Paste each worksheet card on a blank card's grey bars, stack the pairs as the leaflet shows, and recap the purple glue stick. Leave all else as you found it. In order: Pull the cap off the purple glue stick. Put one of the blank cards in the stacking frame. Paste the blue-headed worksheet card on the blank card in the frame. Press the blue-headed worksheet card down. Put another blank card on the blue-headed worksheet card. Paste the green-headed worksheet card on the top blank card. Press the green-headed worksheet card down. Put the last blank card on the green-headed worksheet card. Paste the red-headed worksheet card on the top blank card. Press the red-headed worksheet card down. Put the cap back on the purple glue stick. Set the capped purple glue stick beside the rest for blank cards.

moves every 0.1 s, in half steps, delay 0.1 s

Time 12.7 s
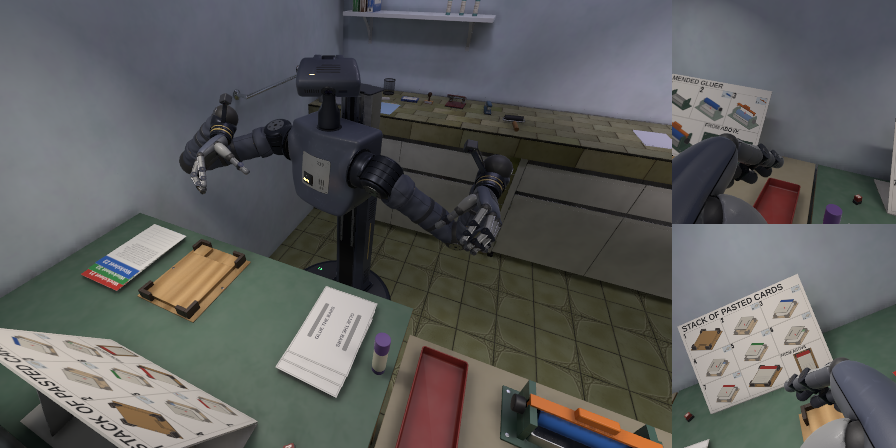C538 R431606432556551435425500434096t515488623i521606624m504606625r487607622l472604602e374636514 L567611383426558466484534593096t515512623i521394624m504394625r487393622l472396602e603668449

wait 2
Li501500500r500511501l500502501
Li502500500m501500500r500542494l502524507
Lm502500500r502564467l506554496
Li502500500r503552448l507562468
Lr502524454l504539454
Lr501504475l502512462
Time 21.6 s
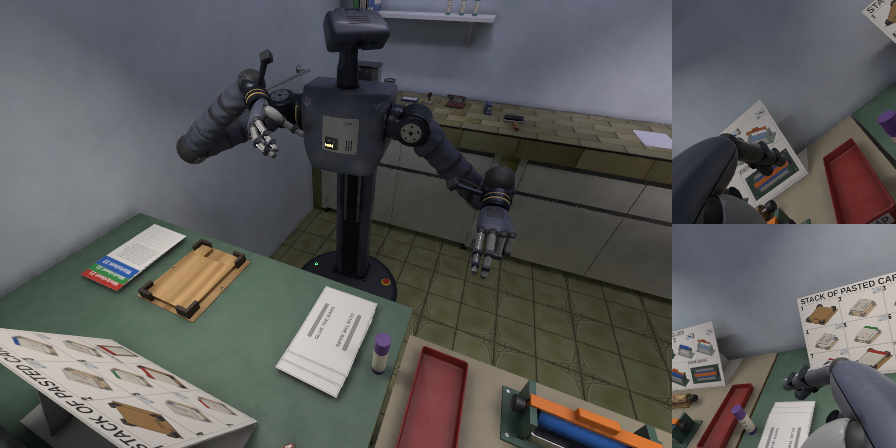C538 R474580430576551461454500411096t515488623i524605624m506606625r490540567l478539560e391610485 L579628372485585450537551577096t515512623i524395624m506394625r490460566l478461560e624646473

L416544474489520471500
L413540477493518478500
L412532481498514489500e479498451
L408524484502508501500e478494448
L407516487506504508500e474494447
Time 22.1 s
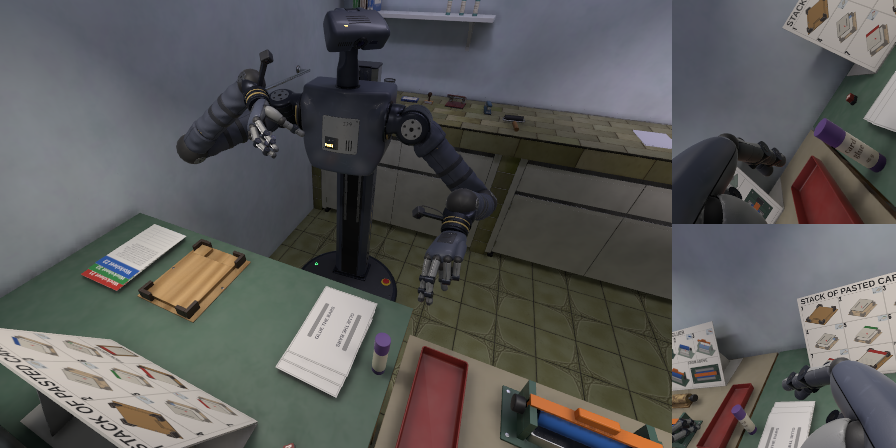C538 R474580430576551460454500411096t515488623i524605624m506606625r490540567l478539560e391610485 L557639365497584445561545565096t515512623i524395624m506394625r490460566l478461560e620645461

L407506487508500513500e469492443
L409498488509496518500e465490442
L412494491511494518500e466486444
L418490493509494518500e467480447
L424486493508494515500e469476449
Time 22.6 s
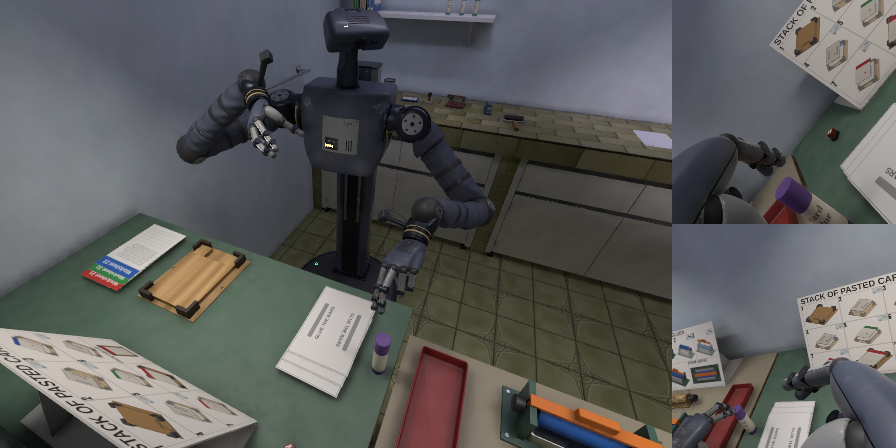C538 R474580430576551461454500411096t515488623i524605624m506606625r490540567l478539560e391610485 L532641362488587452556546569096t515512623i524395624m506394625r490460566l478461560e611642445

L432486496506494515500e470474452
L438484496502494511500e473472455
L445484494501494509500e476472460
L451484494501494509500e477470463
L457484496499494508500e479472468
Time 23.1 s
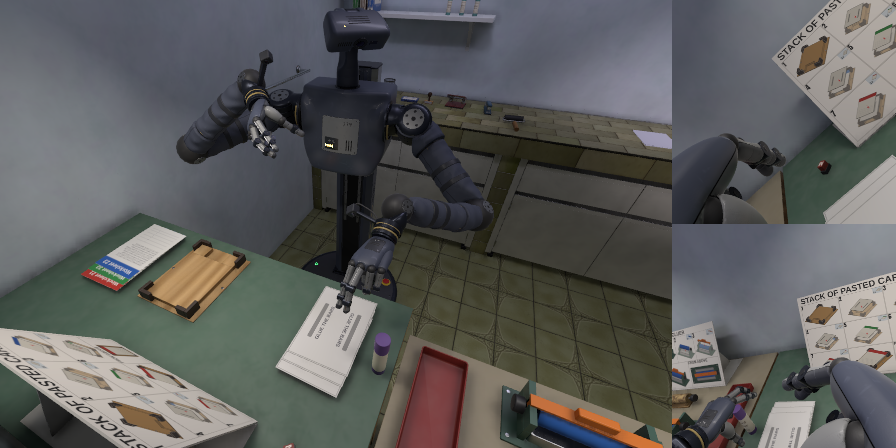C538 R474580430576551461454500411096t515488623i524605624m506606625r490540567l478539560e391610485 L513638360481587454546549574096t515512623i524395624m506394625r490460566l478461560e603635433

L463486496497494508500e482472473
L469486498498494506500e485474476
L475488498498494506500e486476478
L478488497e489482483
L482490496499498504500e490482486
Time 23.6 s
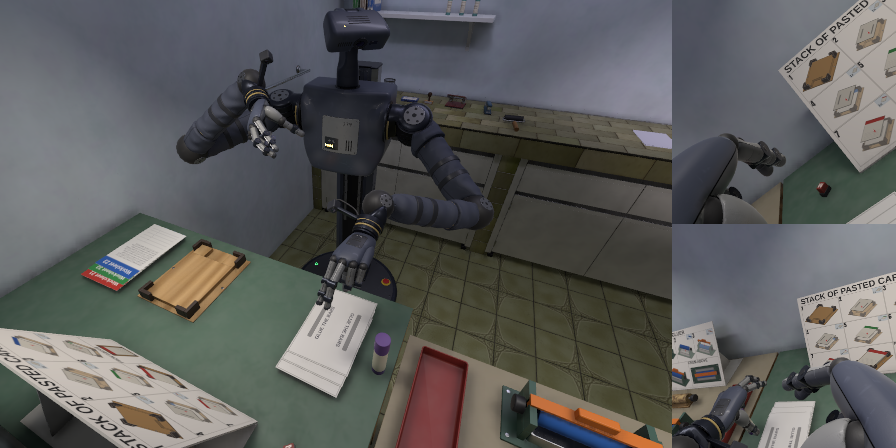C538 R474580430576551461454500411096t515488623i524605624m506606625r490540567l478539560e391610485 L504634360478585452538552576096t515512623i524395624m506394625r490460566l478461560e598628425

L488492498499498504500e493484489
L492494499497498501500e496488492
Le496492494
L498498499
hold
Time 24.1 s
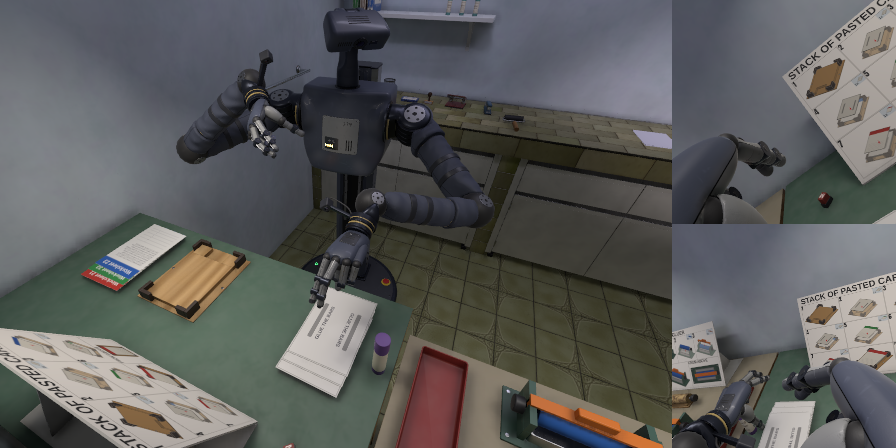C538 R474580430576551461454500411096t515488623i524605624m506606625r490540567l478539560e391610485 L500632359477584451536554576096t515512623i524395624m506394625r490460566l478461560e596624423

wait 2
R500500500501500498500
R504502501504498495500
R508502503507496485500e497506508
R511502504512494477500e493508515
R513504506520492467500e494508519
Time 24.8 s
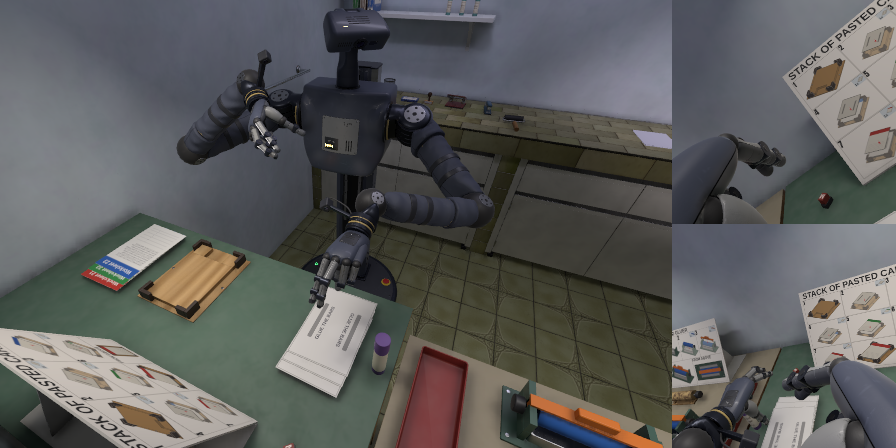C538 R475580431580548463456504410096t515488623i524605624m506606625r490540567l478539560e390611485 L500632359477584451536554576096t515512623i524395624m506394625r490460566l478461560e596624422

R515500507526492456500e490514522
R514496509531492447500e488518528
R511488510538492437500e490520530
R506480508544492426500e487522538
R496470505551492418500e485524544
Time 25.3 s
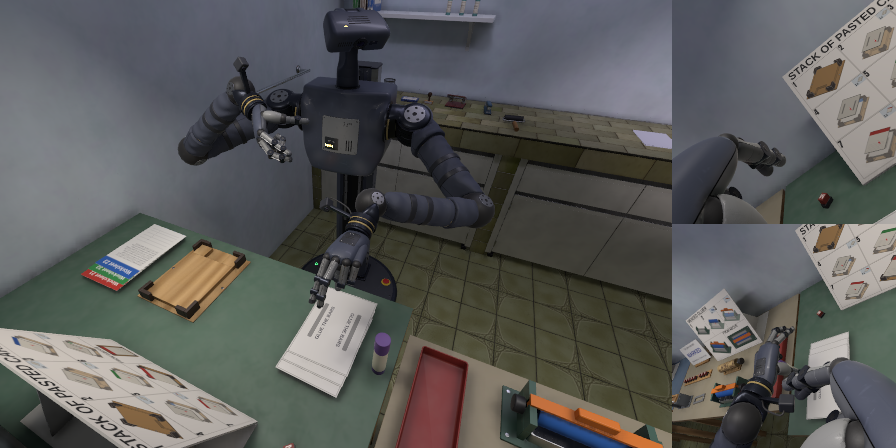C538 R480578433596516478473544414096t515488623i524605624m506606625r490540567l478539560e388615492 L500632359477584451536554576096t515512623i524395624m506394625r490460566l478461560e596624423

R480462497557494407500e485522550
R462454487563498401500e485522552
R441450476569500395500e486520552
R417452464572500387500e488518555
R391462453574502381500e488516559
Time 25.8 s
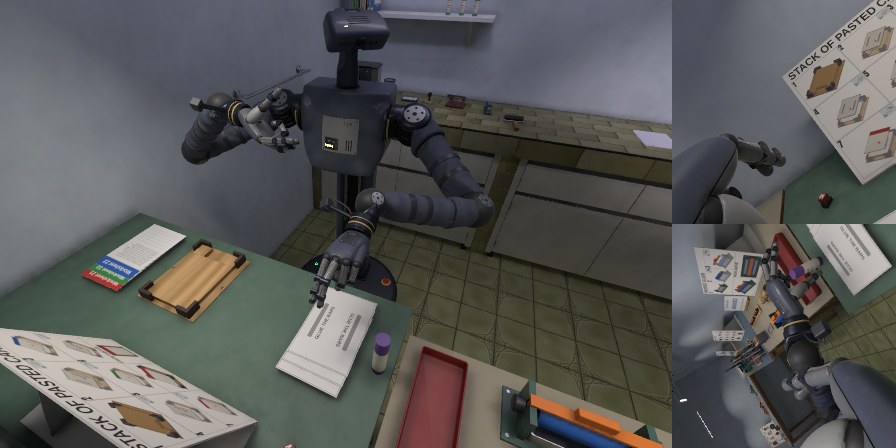C538 R472564431579446469535580451096t515488623i524605624m506606625r490540567l478539560e384620504 L500632359477584451536554576096t515512623i524395624m506394625r490460566l478461560e596624423

R367476442573506377500e490512560
R347494435572510375500e491508558
R330520436569512371500e493504557
R319546441563516369500
R316572452556520371500
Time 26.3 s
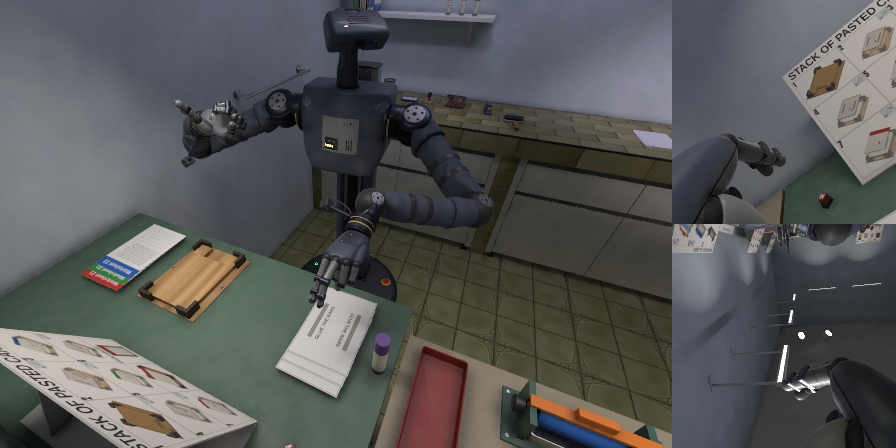C538 R432560414496438422598513484096t515488623i524605624m506606625r490540567l478539560e381622520 L500632359477584451536554576096t515512623i524395624m506394625r490460566l478461560e596624423

R319594468549526375500
R327612486543532379500
R341622503539536386500e493482544
R358626519532540395500e494480542
R376622534526542405500e497480535
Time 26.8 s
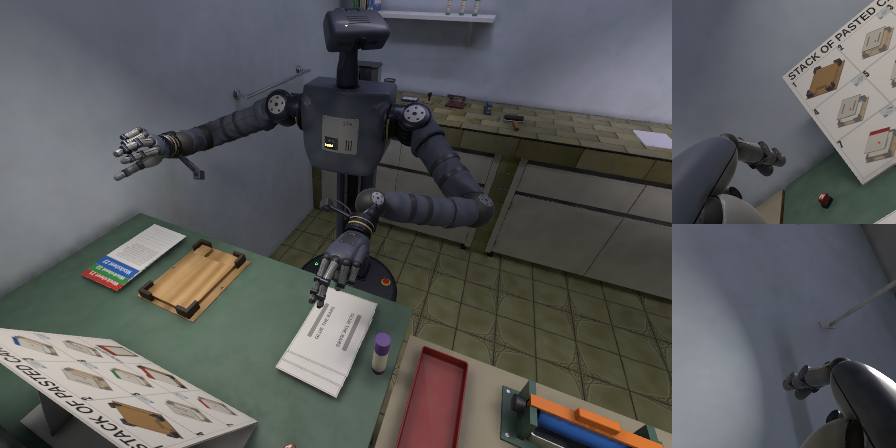C538 R382589407445517418551429451096t515488623i524605624m506606625r490540567l478539560e380620533 L500632359477584451536554576096t515512623i524395624m506394625r490460566l478461560e596624423

R396614545522544417500e498484531
R416606550518544428500e496480524
R434592552516540440500e497482520
R449574550512536451500e499486516
R462560542511530461500e499490510
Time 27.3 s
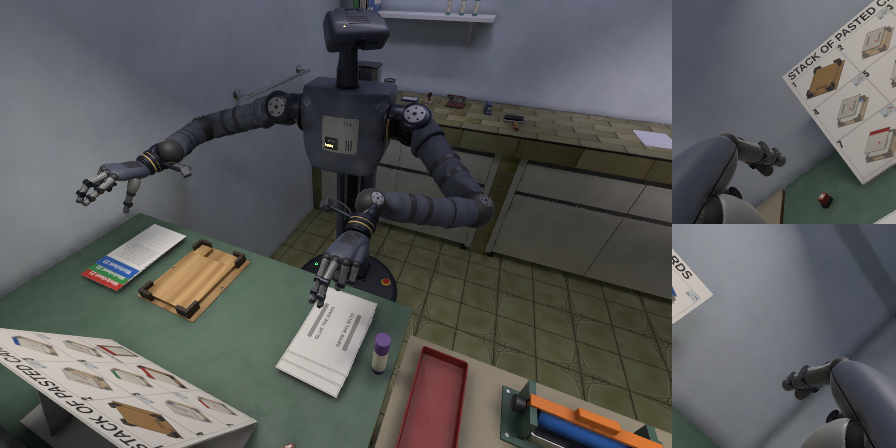C538 R355621420453571447471431434096t515488623i524605624m506606625r490540567l478539560e379615542 L500632359477584451536554576096t515512623i524395624m506394625r490460566l478461560e596624423

R474544533507524473500e499494508
R483528524506516483500e500496506
R492514512503508491500e499496502
hold
R502500501
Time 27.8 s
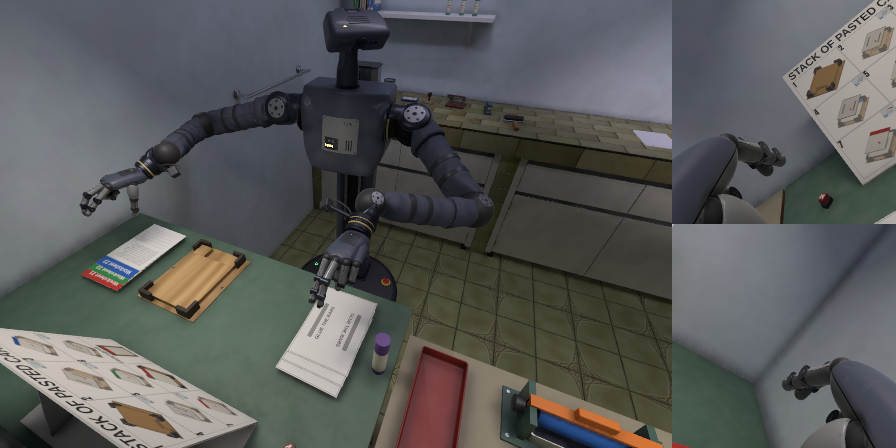C538 R349632428463584459443445438096t515488623i524605624m506606625r490540567l478539560e379613544 L500632359477584451536554576096t515512623i524395624m506394625r490460566l478461560e596624423

hold
hold
R500502500t500506501i500490501m500493500 L500502500t500494501i500510501m500507500
R500504500t500512501i500485501m500488500 L500504500t500488501i500515501m500512500
R500506500t500512501i500486500m500488500 L500506500t500488501i500514500m500512500
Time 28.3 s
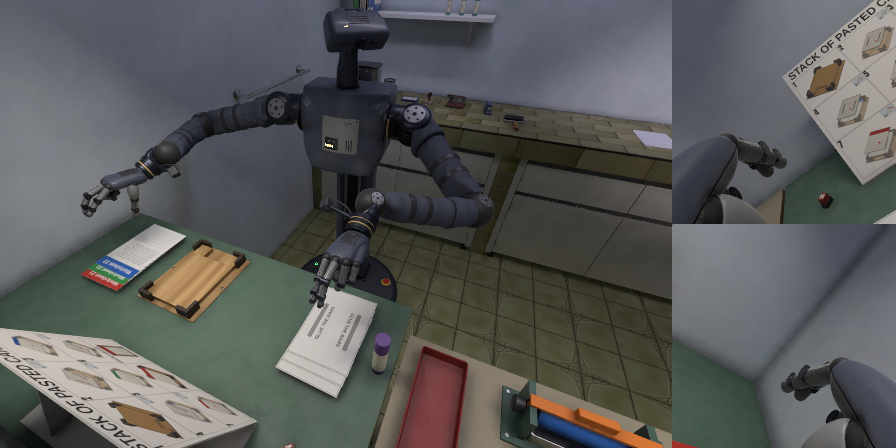C538 R349632428463584460443445438095t515491624i524599625m506603625r490540567l478539560e379613544 L500632359477584451536554576095t515509624i524401625m506397625r490460566l478461560e596624423

R500506500t500513500i500489500m500488500 L500506500t500487500i500511500m500512500
R500506500t500512500i500488500m500488500 L500508500t500488500i500512500m500512500
R500506500t500513500i500487500m500488500 L500508500t500487500i500513500m500512500
R500508500t500513500i500488500m500488500 L500508500t500487500i500512500m500512500
R500510500t500511500i500488500m500488500 L499510502t500489500i500512500m500512500
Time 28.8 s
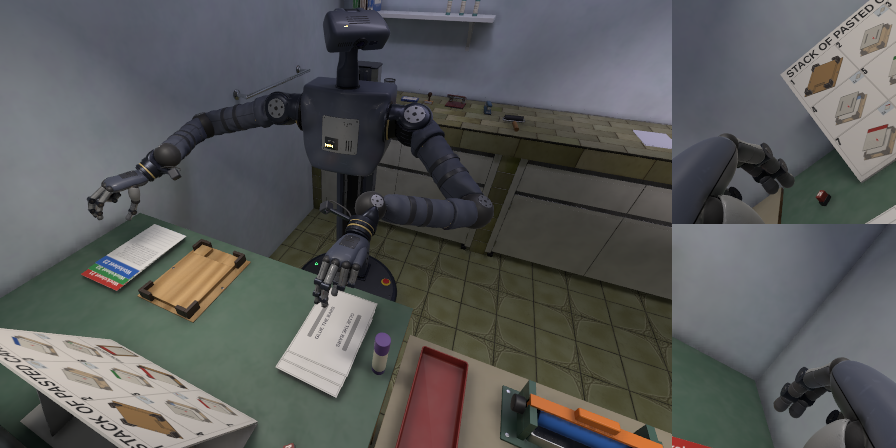C538 R349634428463584460443445438055t515511624i524578625m506583625r490540567l478539560e379613544 L500634359477584451536554576055t515489624i524422625m506417625r490460566l478461560e596625423

R500510500t500510500i500488500m500488500 L499510502t500490500i500512500m500512500
R502510501t500509500i500489500m500488500 L500510500t500491500i500511500m500512500
R502510501t500509500i500495500m500489500 L501510498t500491500i500506500m500511500
R500510500t500509500i500496500m500495500 L502512501t500491500i500504500m500505500
R500510500t500504500m500496500 L502510501t500496500m500504500
